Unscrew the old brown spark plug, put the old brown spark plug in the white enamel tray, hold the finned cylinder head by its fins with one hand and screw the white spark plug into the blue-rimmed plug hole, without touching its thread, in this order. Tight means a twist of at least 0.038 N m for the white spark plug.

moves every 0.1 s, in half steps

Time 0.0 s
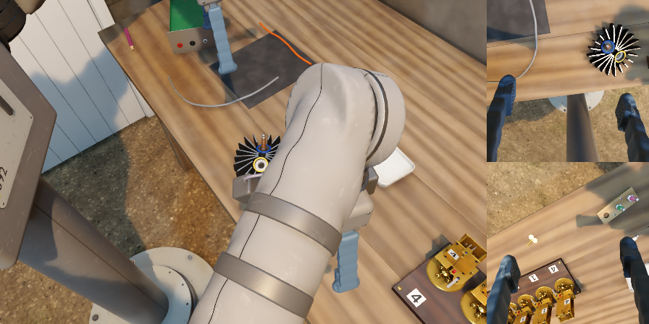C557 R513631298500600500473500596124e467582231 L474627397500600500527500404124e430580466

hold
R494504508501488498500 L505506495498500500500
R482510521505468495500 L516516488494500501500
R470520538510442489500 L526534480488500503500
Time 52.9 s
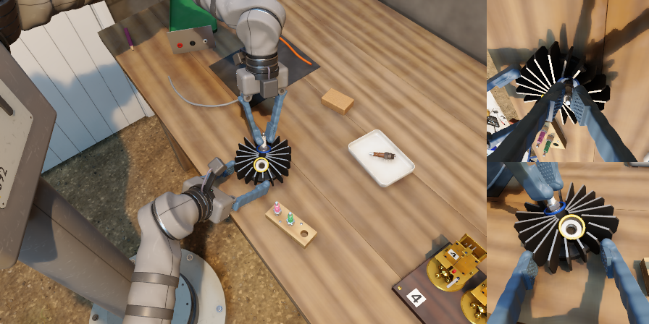C557 R481687360550557565579500439079e434657236 L491679377494593463596516524009e434614459

L500502500492628448500
L500502500492628448500
L500502502492628448500
L502502501492628448500
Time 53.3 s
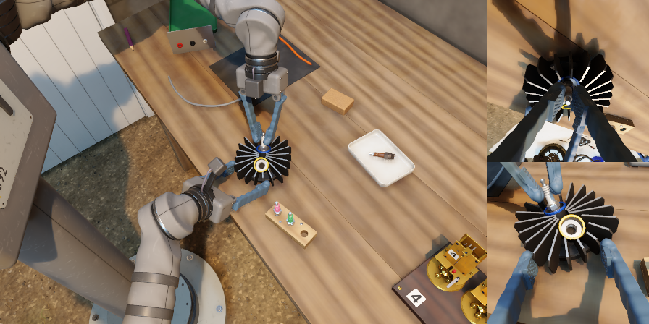C557 R481687360550558565579500439079e434657236 L491679377494593463584484448009e434611460

L502502500492628448500
L502502500492628448500
L502502500493622452510
L502502500494588466500
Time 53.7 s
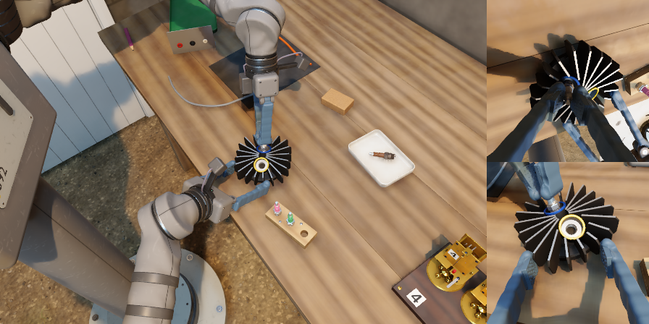C557 R481687360550557565579500439079e434657236 L491679378494593463514464408009e435608460

L502502500498548482500
hold
hold
hold
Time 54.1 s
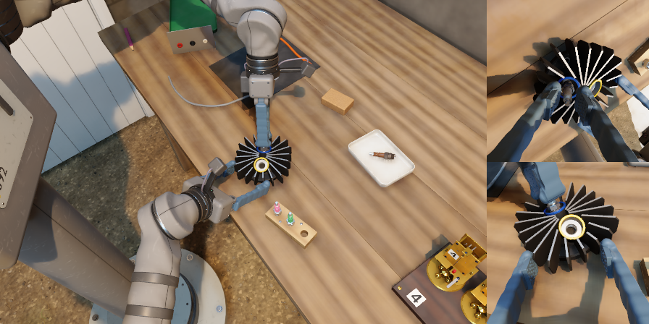C557 R481687360550557565579500439079e434658236 L491679377493593463491463408019e436607460

hold
hold
L500498500502456516500
L500500500506412534500
L500500500509382547500
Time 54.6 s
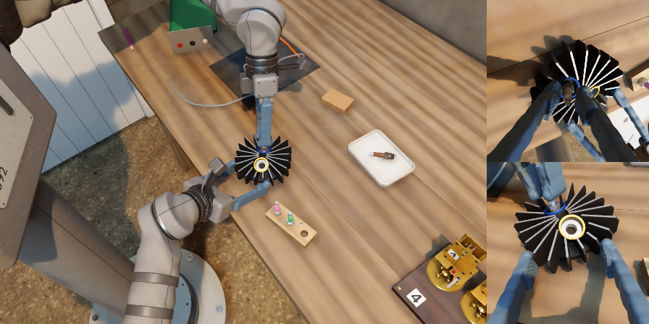C557 R481687360550557565579500439079e434658236 L491679378494593463516464408019e435608460

L500500500509376549500
L500500500508374550500
L500500500508372550500
L500500500508372550500
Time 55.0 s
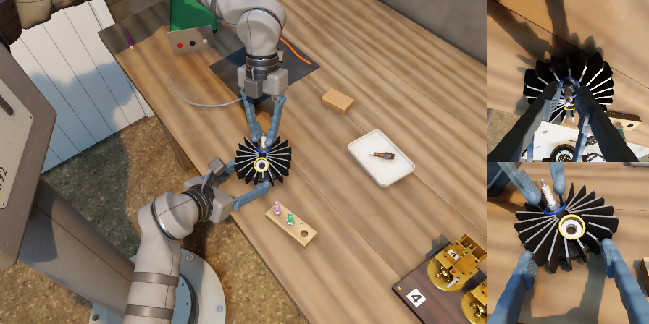C557 R481687360550557565579500439079e434658236 L491679377494593463590489457019e435610459

L500500500509374549500
L500500500510374551500
L500500500508374552500
L500500500508372550500
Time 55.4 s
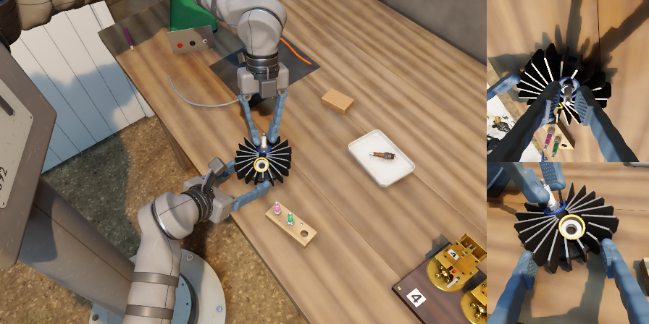C557 R481687360550557565579500439079e434658236 L491679378493593463592520533019e434613459

L500502500509374549500e493528496
L500500500509374549500
L500500500509374549500
L500500500509374549500
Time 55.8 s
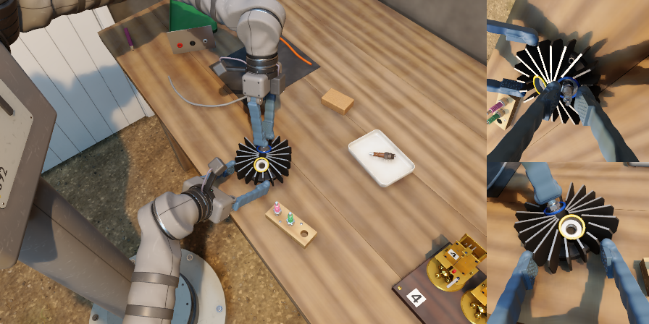C557 R481687360550557565579500439079e434658236 L491679378494593463532537587019e433618458

L500500500508374550500
L500500500508372550500
L500500500508372552500
L500500498510374551500
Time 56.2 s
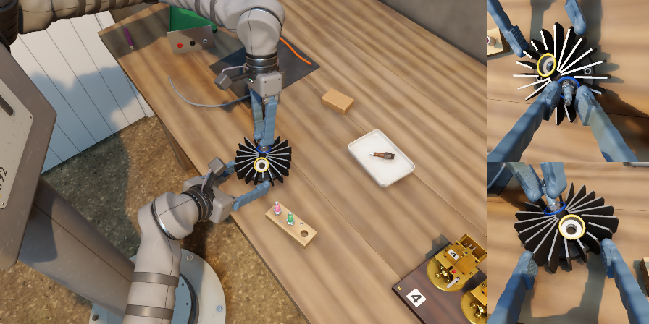C557 R481687360550557565579500439079e434658236 L491679378494593463450530581019e432622457

L500502500510374551500
L500500500510374551500
L500500500509374549500
L500500500508374550500
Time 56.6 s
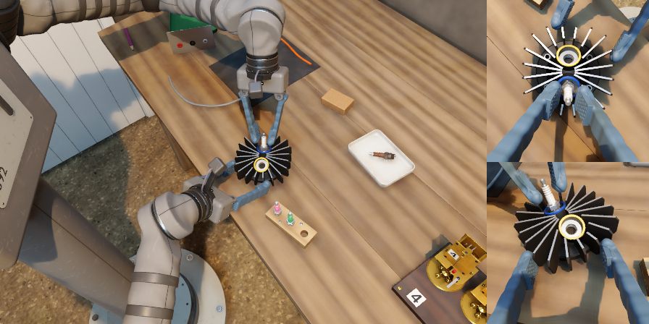C557 R481687360550557565579500439079e434658236 L491679378494593463402502521019e431627455

L500500500508374550500
L500500500508374552500e492538481
L500500500510374551500
L500502500510374551500
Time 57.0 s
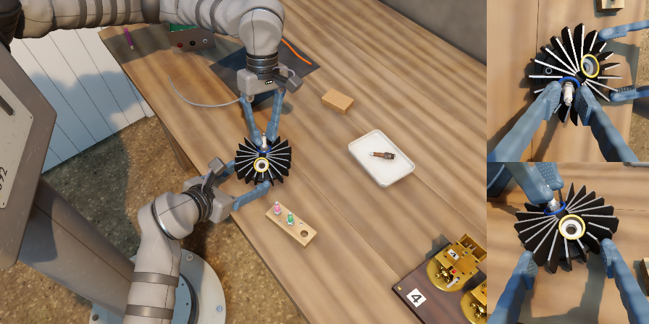C557 R481687360550557565579500439079e434658236 L491679377494593463421473446019e430633452

L500502500509380547500
L500500500506416534500
hold
L500500500
